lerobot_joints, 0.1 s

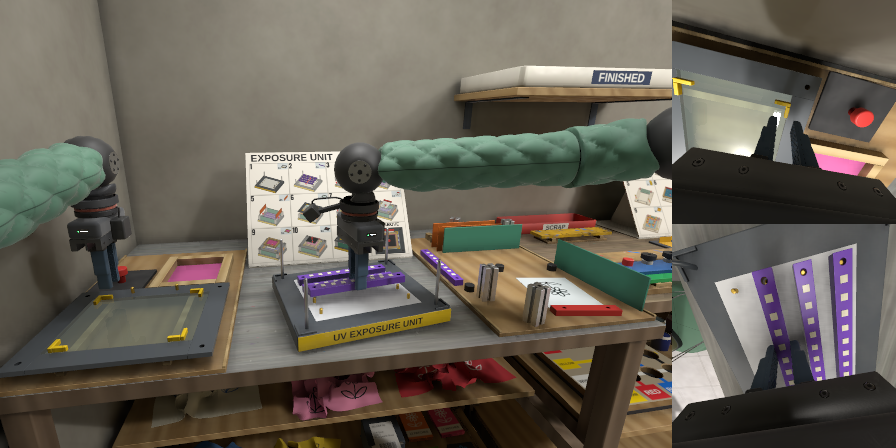R joints 46 45 -67 103 58 -87 -22, 712 -224 62, 0 0 -100, 97 -26 0, 19. L joints 47 15 -40 64 37 -96 92, 949 162 74, 0 1 -100, 91 -41 0, 20. Torso joints 828. Base. Camera 213 161 353, 80 -54 -28, -56 -83 0
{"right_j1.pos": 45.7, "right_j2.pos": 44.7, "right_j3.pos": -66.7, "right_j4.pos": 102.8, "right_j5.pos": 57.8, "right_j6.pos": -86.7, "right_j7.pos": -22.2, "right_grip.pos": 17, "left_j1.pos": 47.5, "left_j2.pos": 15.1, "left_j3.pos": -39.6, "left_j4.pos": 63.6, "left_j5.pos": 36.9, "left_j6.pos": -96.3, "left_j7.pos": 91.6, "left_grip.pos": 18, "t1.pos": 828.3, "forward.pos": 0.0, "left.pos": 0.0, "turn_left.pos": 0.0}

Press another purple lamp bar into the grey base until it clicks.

{"right_j1.pos": 45.4, "right_j2.pos": 44.5, "right_j3.pos": -66.9, "right_j4.pos": 102.3, "right_j5.pos": 57.4, "right_j6.pos": -86.1, "right_j7.pos": -22.5, "right_grip.pos": 0, "left_j1.pos": 47.5, "left_j2.pos": 15.1, "left_j3.pos": -39.6, "left_j4.pos": 63.6, "left_j5.pos": 36.9, "left_j6.pos": -96.3, "left_j7.pos": 91.6, "left_grip.pos": 18, "t1.pos": 828.3, "forward.pos": 0.0, "left.pos": 0.0, "turn_left.pos": 0.0}
